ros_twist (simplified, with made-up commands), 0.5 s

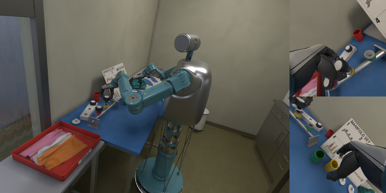R 433 -114 168, 5 1 -100, 98 17 5, 75, tips 15 2 124, 21 92 125, 4 92 125. L 531 211 154, 2 0 -100, -100 -4 -2, 42, tips 15 -14 124, 21 -73 125, 4 -71 125. Base. Camera 3 1214 724, 22 -88 -41, -93 -31 17

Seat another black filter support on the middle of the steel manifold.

right_twist: {linear: {x: 0.000, y: 0.000, z: 0.000}, angular: {x: 0.00, y: 0.00, z: 0.00}}
right_gripper: {position: 0.075}
right_thumb: {thumb_x: 0.000, thumb_y: 0.000, thumb_z: 0.000}
right_index: {index_x: 0.000, index_y: 0.000, index_z: 0.000}
right_middle: {middle_x: 0.000, middle_y: 0.000, middle_z: 0.000}
left_twist: {linear: {x: 0.001, y: 0.000, z: -0.006}, angular: {x: 0.00, y: 0.00, z: 0.00}}
left_gripper: {position: 0.027}
left_thumb: {thumb_x: 0.000, thumb_y: 0.000, thumb_z: 0.000}
left_index: {index_x: 0.000, index_y: 0.000, index_z: 0.000}
left_middle: {middle_x: 0.000, middle_y: 0.000, middle_z: 0.000}
cmd_vel: {linear: {x: 0.000, y: 0.000}, angular: {z: 0.000}}
